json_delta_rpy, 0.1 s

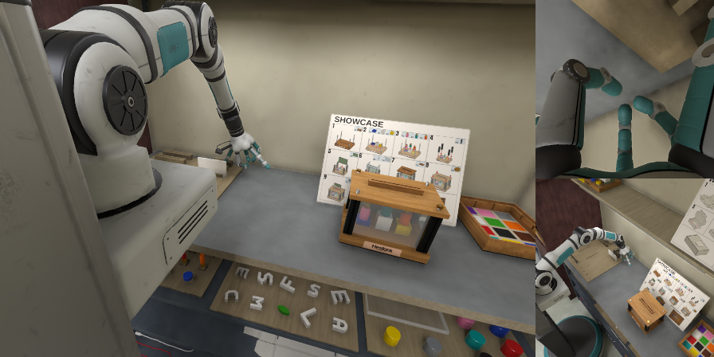R 795 43 44, 25 -27 -93, 94 -16 30, 22, tips 0 -19 133, 114 -36 128, 11 15 133, -11 16 133, -113 -36 129. Base. Camera -142 -256 486, 87 20 -46, 25 -97 6

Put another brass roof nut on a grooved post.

{"arm": {"position": {"x": -0.3, "y": -4.8, "z": -0.5}, "index": {"index_x": 0.6, "index_y": -0.9, "index_z": -0.5}}}
